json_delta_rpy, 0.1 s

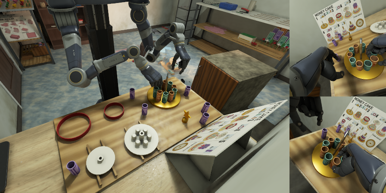R 435 136 88, -5 25 -97, 94 34 4, 19, tips 15 23 124, 15 70 125, 7 45 63, -10 43 56, -22 42 51. L 436 282 149, 6 -25 -97, -99 -10 -4, 29, tips 15 -17 124, 15 -77 125, 6 -44 74, -9 -40 66, -21 -39 59. Base. Camera 946 -282 607, -60 40 -69, 52 85 5

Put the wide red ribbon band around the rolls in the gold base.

{"right": {"position": {"x": -0.1, "y": -0.3, "z": 1.1}, "grip": 0.21, "middle": {"middle_x": 0.0, "middle_y": -1.0, "middle_z": 3.0}, "ring": {"ring_x": 0.0, "ring_y": 1.0, "ring_z": 0.0}}}
